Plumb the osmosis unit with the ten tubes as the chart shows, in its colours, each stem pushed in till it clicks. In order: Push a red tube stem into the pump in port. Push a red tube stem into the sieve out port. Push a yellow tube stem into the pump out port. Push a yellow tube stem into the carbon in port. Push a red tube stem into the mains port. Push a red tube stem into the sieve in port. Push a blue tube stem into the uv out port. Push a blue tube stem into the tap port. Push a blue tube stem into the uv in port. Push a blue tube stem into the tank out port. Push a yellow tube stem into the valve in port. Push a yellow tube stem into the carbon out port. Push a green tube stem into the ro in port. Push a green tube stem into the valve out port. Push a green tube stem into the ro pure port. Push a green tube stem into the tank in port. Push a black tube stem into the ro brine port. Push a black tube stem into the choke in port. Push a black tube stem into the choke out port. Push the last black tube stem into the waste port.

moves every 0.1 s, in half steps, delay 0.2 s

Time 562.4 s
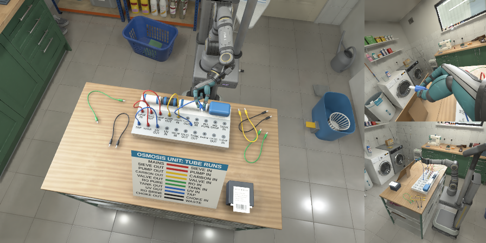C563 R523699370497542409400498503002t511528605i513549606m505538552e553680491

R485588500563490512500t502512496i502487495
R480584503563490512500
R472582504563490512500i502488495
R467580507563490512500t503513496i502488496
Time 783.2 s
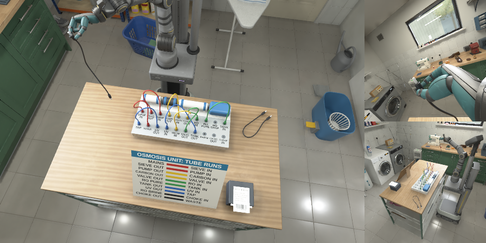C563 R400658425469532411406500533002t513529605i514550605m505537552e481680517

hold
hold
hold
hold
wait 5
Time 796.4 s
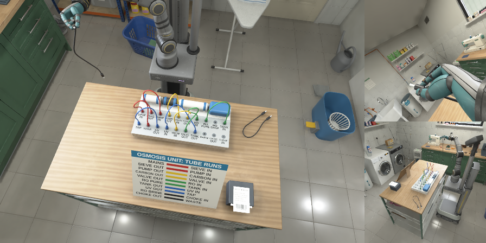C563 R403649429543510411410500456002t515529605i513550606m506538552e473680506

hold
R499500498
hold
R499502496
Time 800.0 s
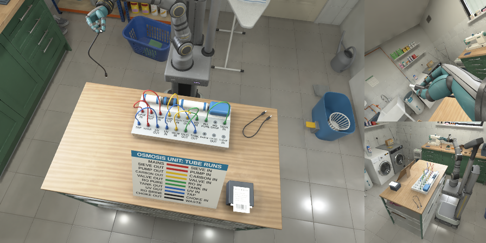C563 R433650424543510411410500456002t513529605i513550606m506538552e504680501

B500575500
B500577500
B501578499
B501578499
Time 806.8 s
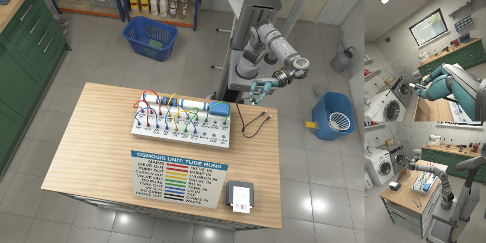C563 R570674363456528415411500546002t513529605i513551606m506538552e599685466

hold
Re516496502
hold
hold
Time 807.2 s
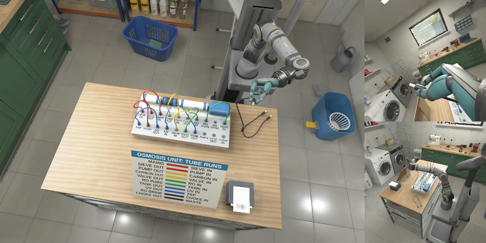C563 R570674363456528415411500546002t513529605i513551606m506538552e602684467

hold
hold
hold
R496520507
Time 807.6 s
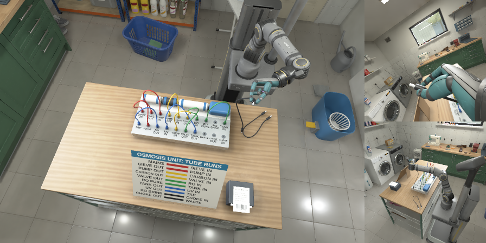C563 R570674363456528415411500546002t513529605i513551606m506538552e603684467

R496544515
R493578525502500501500
R492598527509500498500t502513495i503485494
R491606524527498493500t502516494i503483493
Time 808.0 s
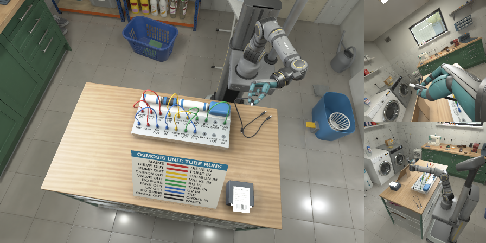C563 R570681366456528414411500546002t513529605i513551606m506538552e604683471

R491602516545494488500t502518493i503481492
R491598510559494483500t502521492i503480492
R492598506563492483500t503523490i504478490
R493598504566492481500t503525489i504476489
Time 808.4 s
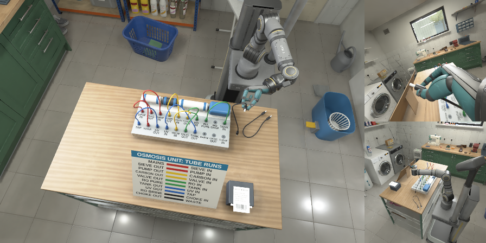C563 R569699370460547422410495543002t513529605i513550606m506538552e606682474

R490596506565492483500i503475488
R488594507565492483500e459522455
R483590510565492483500t503518493i502481492
R478584512563492483500t503512496i502487496
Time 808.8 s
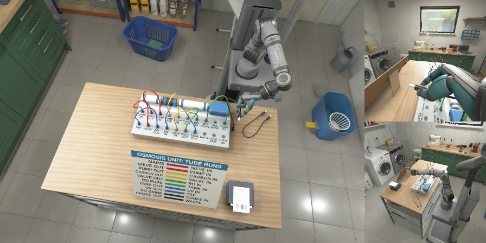C563 R568718371470578445407489535001t512530605i513550606m506538552e601684468

R477576514563492483500
R477572514563494483500t504512496
R475568516565494483500
R472570517565492483500
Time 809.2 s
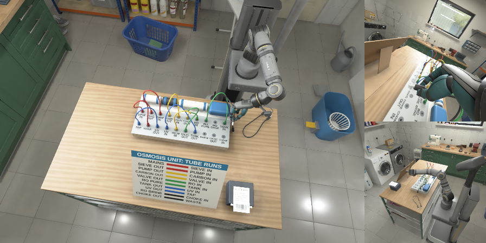C563 R565732375481596478404486525002t513530605i514551606m506538552e594690459

R472570519563492483500
R472570519563492483500
R473570521563492485500e478566440
R475572522563492485500t500512496e485570442
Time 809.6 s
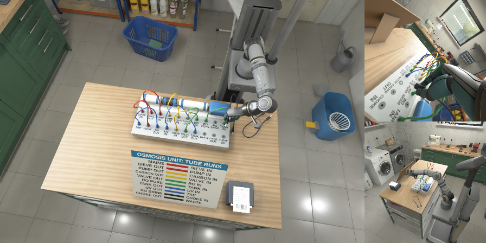C563 R560745379491598517402488516002t515530605i513550606m506538552e590699449

R476574526563492485500t499513496i502485495e497568445
R478580533561492484500t499512496i502486495e509556453
R480584542556492487500e512542464
R483582547547494488500i502487495e504530480
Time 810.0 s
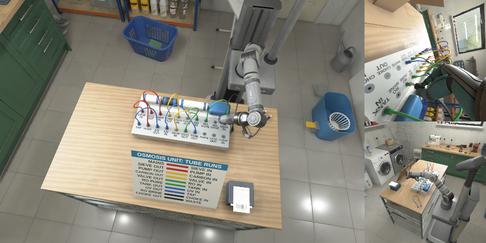C563 R556758385498585552400494507002t515529605i513550606m506538552e588711439

R486574548536496491500t500515495i503485494
R492560543527498493500t500517494i503483493
R494546536518498495500t499513496i502487496
R498526522511498497500
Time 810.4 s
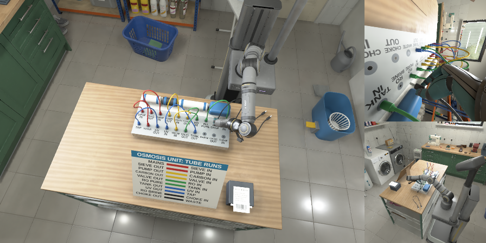C563 R554771394501570572400498503002t515529605i513550606m506538552e588715436

hold
Rt500512496
hold
hold
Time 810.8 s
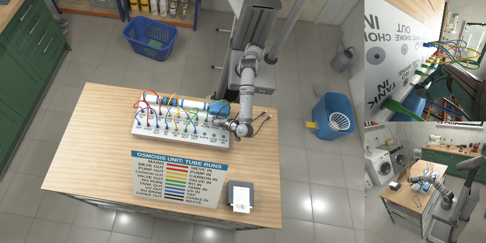C563 R554774397501566575400499502002t514529605i513550606m506538552e588715436

hold
hold
R500498500
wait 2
R504502495
R509506490
R507508490
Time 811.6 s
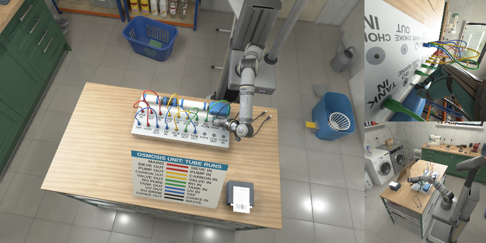C563 R554774397501566575400499502002t514529605i513550606m506538552e588716436

R504506495
R500504500
R499506502
R499506502
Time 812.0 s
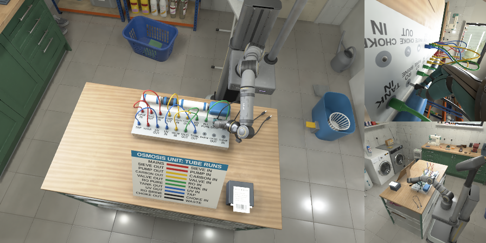C563 R555775395501566575400499502002t514529605i513550606m506538552e588717435

R498506501
R498506501
hold
R499506502t499512496
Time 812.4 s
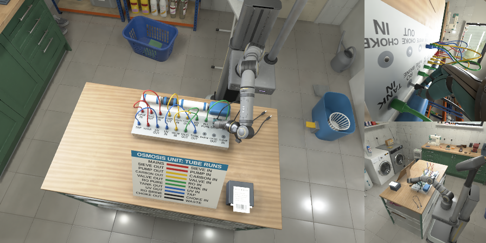C563 R555776395501566575400499502002t514529605i513550606m506538552e588717435

hold
R500504500
hold
hold
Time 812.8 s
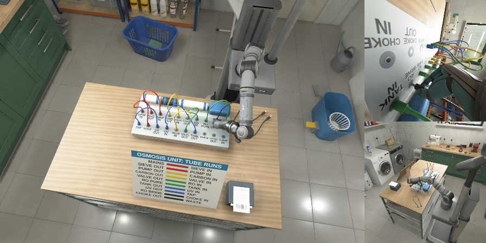C563 R555777396501566575400499503002t514529605i513550606m506538552e588718435

hold
hold
R497500503479500500500t499514495i503484494
R494500507463500500500t499515495i503483494
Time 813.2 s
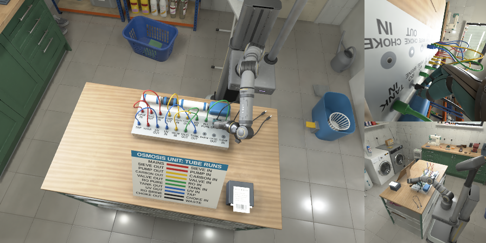C563 R555777395501566575400499502002t514529605i513550606m506538552e588718435

R495500509463500500500
R498504506t501515495
R499510502
R500512500t502516494i503482493
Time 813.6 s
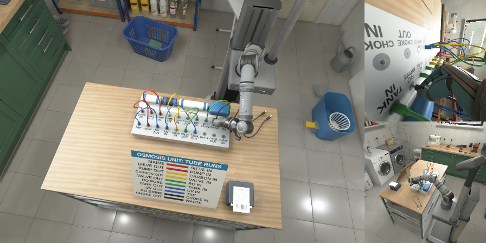C563 R554778396501578562400499503002t512529605i513550606m506538552e586709441

R500516500t503519493i504479491
R501518498t505522491i505476489
R502522499t505524489i505474487
R504520499t506527487i506472485
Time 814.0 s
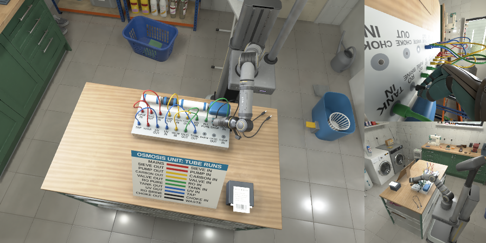C563 R554779396501579562400499503001t511530605i513550606m506538552e586710440

R506522502t506530485i506470483
R505524504t507529486
R503526505t506528486
R503528505
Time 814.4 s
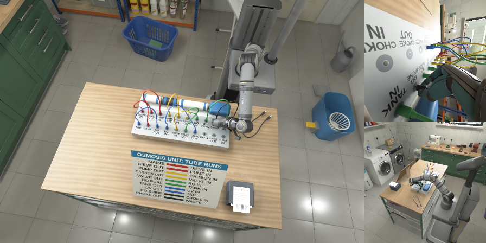C563 R554781396501579561400499503000t510531604i513551606m506538552e586711440

R501526504
hold
hold
R501516504
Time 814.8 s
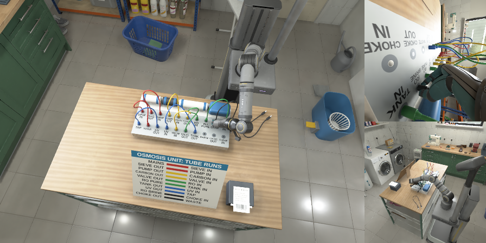C563 R554782396500579561400499503000t508532603i513551606m506538552e586711439

R499510504
R499504504
R499504504
hold
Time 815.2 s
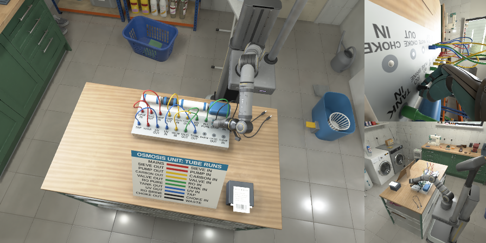C563 R554782396501579561400499503000t508532604i513551606m506538552e586711440

hold
Rt503515495i502483494
Rt499500500i500499500
Rt500499500i500501500
Rt501499500i501501500
Rt501498500i500501500
